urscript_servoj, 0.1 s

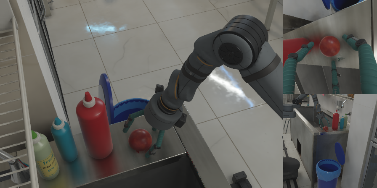R joints -26 80 42 113 78 10 106, 506 -278 928, 35 -22 -91, -84 -50 -20, 109. Torso joints 829. Base. Camera 679 365 1845, -18 -66 -73, -95 32 -5
servoj([-0.4571, 1.4044, 0.7393, 1.9789, 1.3575, 0.1798, 1.8587])
rq_move(38)
set_torso([0.829])
set_base([0.000, 0.000, 0.0000])

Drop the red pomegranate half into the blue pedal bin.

servoj([-0.4555, 1.4027, 0.7397, 1.9788, 1.3569, 0.1798, 1.8594])
rq_move(117)
